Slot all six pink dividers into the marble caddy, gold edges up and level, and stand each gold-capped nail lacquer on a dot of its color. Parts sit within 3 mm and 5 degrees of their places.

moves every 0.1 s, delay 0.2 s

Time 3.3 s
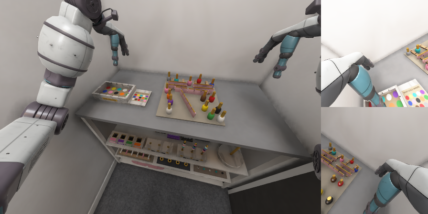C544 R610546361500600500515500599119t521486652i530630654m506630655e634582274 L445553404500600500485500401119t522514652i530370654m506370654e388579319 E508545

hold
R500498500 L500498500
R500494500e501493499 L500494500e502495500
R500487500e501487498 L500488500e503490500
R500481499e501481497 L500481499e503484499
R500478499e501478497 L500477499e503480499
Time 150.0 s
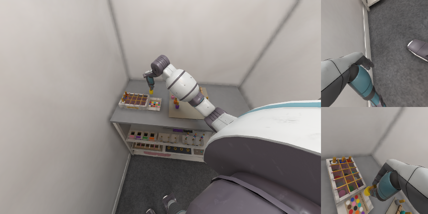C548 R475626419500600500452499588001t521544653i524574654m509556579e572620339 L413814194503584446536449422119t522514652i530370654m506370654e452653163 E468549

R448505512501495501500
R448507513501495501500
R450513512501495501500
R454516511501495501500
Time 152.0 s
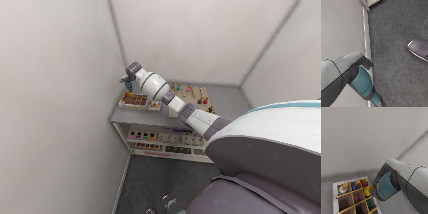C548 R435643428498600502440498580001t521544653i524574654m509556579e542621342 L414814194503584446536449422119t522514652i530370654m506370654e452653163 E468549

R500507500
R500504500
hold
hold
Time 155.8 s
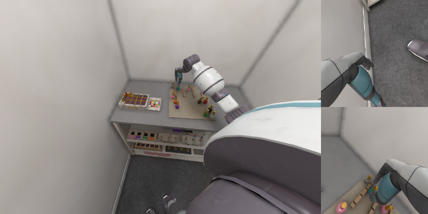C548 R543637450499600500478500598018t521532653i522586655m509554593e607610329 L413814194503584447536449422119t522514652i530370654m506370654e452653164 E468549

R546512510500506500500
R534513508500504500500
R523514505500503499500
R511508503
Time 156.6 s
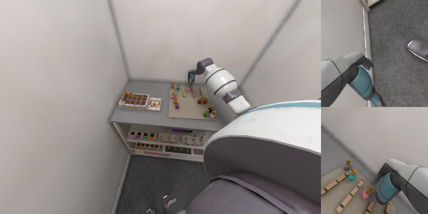C548 R567644455500600500488500599018t521532653i522586655m509554593e613609325 L413814195503584447536449422119t522514652i530370654m506370654e452653164 E468549

R500509499t501505500i501495500
R499516498i501495500
R499516498t500505500i500495500
R500511499t500504500i500495500
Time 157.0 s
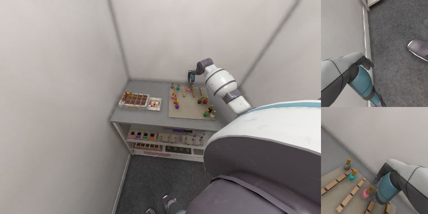C548 R567646455500600500488500599014t521534653i523583655m509554593e613610324 L413814195503584447536449422119t522514652i530370654m506370654e452653164 E468549

R500506500t500504500i501495500
R500504500t500504500i501495500
Rt500504500i501495500
Rt500504500i500495500
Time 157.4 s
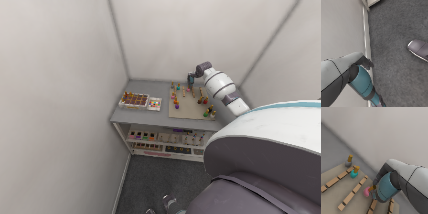C548 R567651454500600500488500599006t522539653i524577655m509554593e613611324 L413814195503584447536449422119t522514652i530370654m506370654e452653164 E468549

Rt500501500i500499500
Rt500505498i500495498m500500499
R500499500t501510496i502490496m500499496
R500498500t501513496i502487496
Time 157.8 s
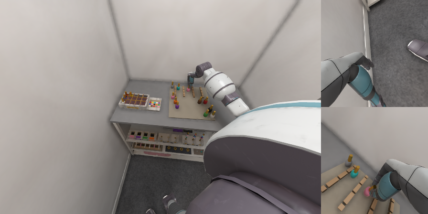C548 R567651455500600500488500599003t522541654i524574655m509554593e613611324 L413814195503584447536449422119t522514652i530370654m506370654e452653164 E468549

R500493500m500500496
R498489499m500500496
R491485498500499500500m500500496
R482484495500498500500m500500496
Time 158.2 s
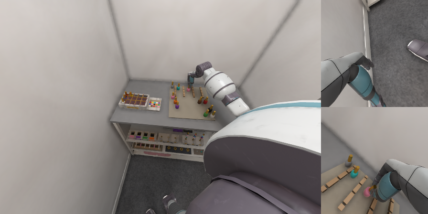C548 R567649454500600500488500599000t521543653i524573655m509554588e613610324 L413814194503584446536449422119t522514652i530370654m506370654e452653164 E468549

R468484491500497500500
R456485488500497500500m500500496
R448487485500496500500
R446488485500496501500m500500497
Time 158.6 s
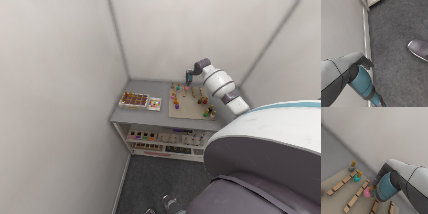C548 R557642452500600500485500599000t521543653i524573655m509554584e610611326 L413814195503584447536449422119t522514652i530370654m506370654e451653164 E468549

R446490485500496501500m500501498
R446491485500496500500
R446492485500496500500
R446493485500496501500m500501499
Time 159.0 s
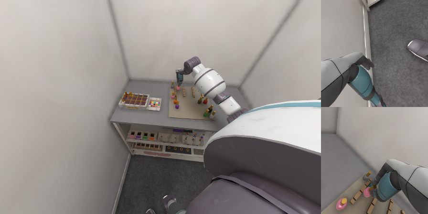C548 R534638446500600501480499598001t521543653i524573655m509554580e602614329 L413814195503584446536449422119t522514652i530370654m506370654e452653164 E468549

R446494485500496501500
R446494485500495500500
R445494485500495500500
R446495485500496500500
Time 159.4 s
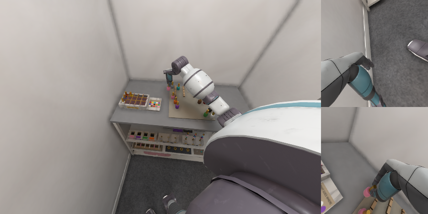C548 R511635439499600501474499597001t521543653i524573655m509556579e590618333 L413814195503584446536449422119t522514652i530370654m506370654e452653164 E468549

R446496485500496501500
R446496485500496501500
R446497485500496500500
R445498485501496500500
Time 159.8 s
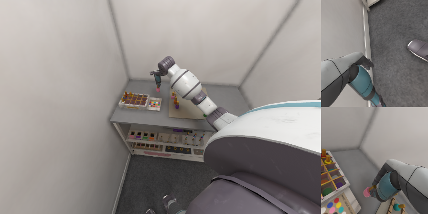C548 R488633433499600501468499595001t521543653i524573655m509556579e576621337 L413814194503584446536449422119t522514652i530370654m506370654e452653164 E468549

R445499485501496500500
R446499485500496500500
R446499485500496501500
R446501485501496501500
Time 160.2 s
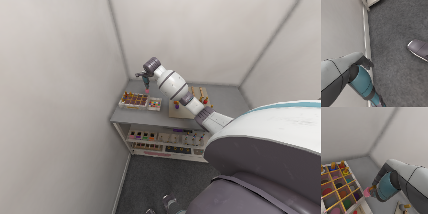C548 R465632427499600502463498593001t521543653i524573655m509556579e559622340 L413814194503584446536449422119t522514652i530370654m506370654e452653164 E468549

R447504485501495500500
R450506486500496500500
R462509489500497501500e475500500
R475511492e486501498
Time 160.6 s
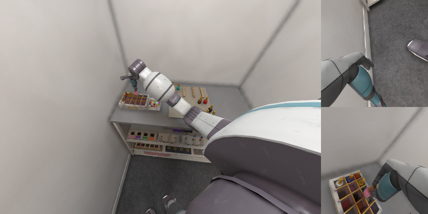C548 R443633421499600502457498590001t521543653i524573655m509556579e543622340 L413814194503584446536449422119t522514652i530370654m506370654e452653164 E468549

R489507497
R497502499
hold
hold
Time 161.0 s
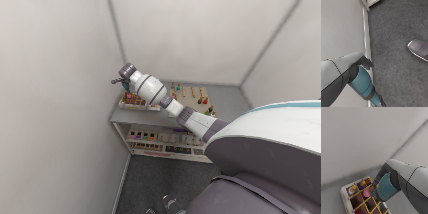C548 R433636418498600502455497589001t521543653i524573655m509556579e539622340 L413814195503584447536449422119t522514652i530370654m506370654e452653164 E468549

R501501500
R501504499t503512497
R501509499
R501513499
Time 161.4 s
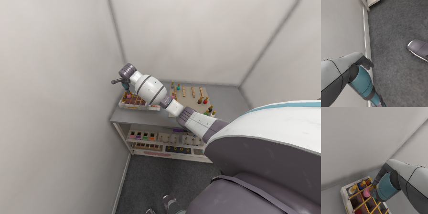C548 R433637418498600502455497589001t521543653i524573655m509556579e540623339 L413814195503584447536449422119t522514652i530370654m506370654e452653164 E468549

R501518500
R500522500
R500520500
R500515500
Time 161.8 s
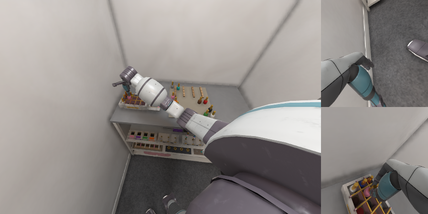C548 R433643418498600502455497589001t522543653i524573655m509556579e541625337 L413814195503584446536449422119t522514652i530370654m506370654e452653164 E468549

R500508500
R500504499
hold
hold
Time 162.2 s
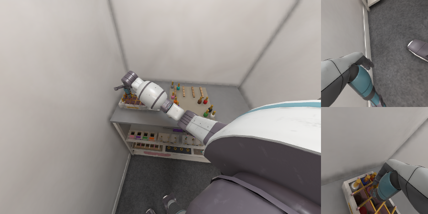C548 R433648418498600502455497589001t522543653i524573655m509556579e541627336 L413814195503584447536449422119t522514652i530370654m506370654e452653164 E468549

hold
R500501500t501506498i501494498
Rt500499500i500499500
R500501500500500499500i500501500
hold
Rt500499500i500501500
Ri500501500
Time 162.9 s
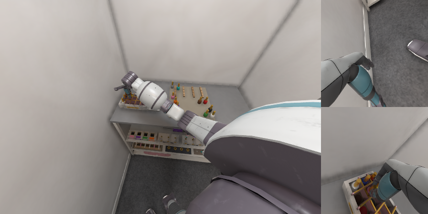C548 R433649418499600502455498589004t522541653i524574655m509556579e541627336 L413814195503584446536449422119t522514652i530370654m506370654e452653164 E468549

R500495500t500495500i499505500m500500501
R500489500t500491500i499510499m500501504
R500481501t500491500m500500506
R502477500i499506500m500496507
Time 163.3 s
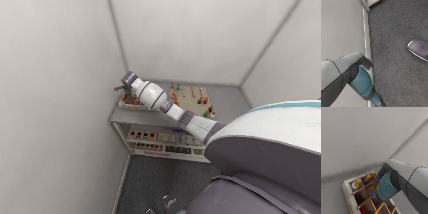C548 R434648418499600502455498589008t521538653i523578655m509556580e541626336 L413814194503584446536449422119t522514652i530370654m506370654e452653164 E468549

R514477500m499498509
R529482500500502500500m499500507
R544487500500503500500m500500503
R551490499499503500500m500501502e541502498
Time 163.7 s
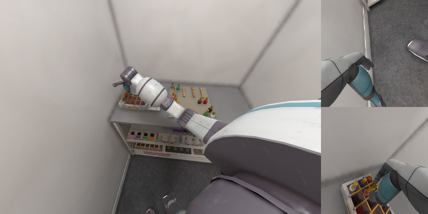C548 R438639418499600502455497589018t521531653i522586655m509553589e545625338 L414814195503584447536449422119t522514652i530370654m506370654e452653164 E468549

R555493499499504500500m500500502e545501496
R555495500499504500500m500501502
R555497499499504500500
R556498499499504499500
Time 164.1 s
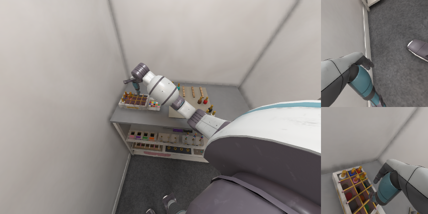C548 R459635417499600502460497592019t521531653i522586655m509554592e563625335 L413814194503584446536449422119t522514652i530370654m506370654e452653163 E468549

R556499499499503499500
R556498500499503499500
R555499499499504500500
R555500499499504500500
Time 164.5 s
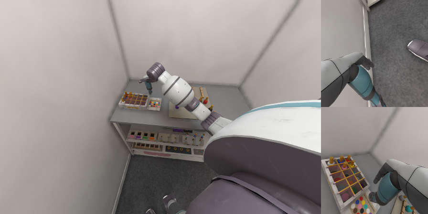C548 R482634417499600502465498594019t521531653i522586655m509554593e582625330 L413814194503584447536449422119t522514652i530370654m506370654e452653164 E468549

R555501499500504499500
R555500500500504499500
R555501499499504500500
R555501499499504500500
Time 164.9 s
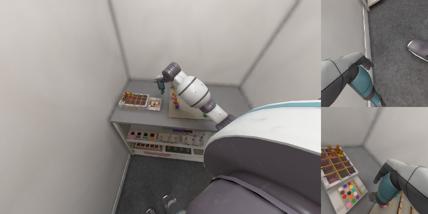C548 R506634416499600502470498595019t521531653i522586655m509554593e600622322 L413814194503584447536449422119t522514652i530370654m506370654e452653164 E468549

R555503499499503499500
R555502500500503499500
R555503500500504499500
R555504499499504500500
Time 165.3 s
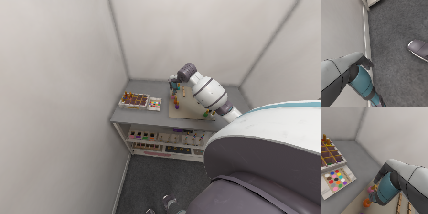C548 R529634415499600501475499597019t521531653i522586655m509554593e616617313 L413814194503584447536449422119t522514652i530370654m506370654e452653164 E468549

R555505499499504500500
R555505499500504499500
R555506499500504499500
R554507499499504499500
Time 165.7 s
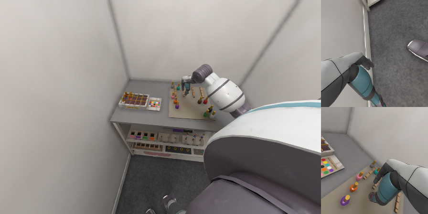C548 R553636415499600500481499598019t521531653i522586655m509554593e628614301 L413814194503584447536449422119t522514652i530370654m506370654e452653164 E468549

R553509499499503500500
R549511500500503500500
R538513500500503499500
R525513500
